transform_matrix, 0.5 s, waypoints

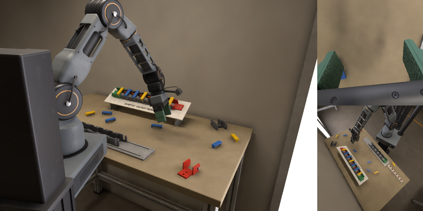R 401 -294 109, -10 -32 -94, -99 12 7, 94. Base. Camera -558 -397 489, 94 13 -33, 15 -99 3
matrix: -0.091 -0.991 -0.102 0.401 -0.939 0.120 -0.323 -0.294 0.332 0.067 -0.941 0.109; gripper: 0.094
base: 0.000 0.000 0.000

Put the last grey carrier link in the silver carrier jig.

matrix: 0.205 -0.974 0.099 0.511 -0.857 -0.228 -0.463 -0.454 0.474 0.010 -0.881 0.112
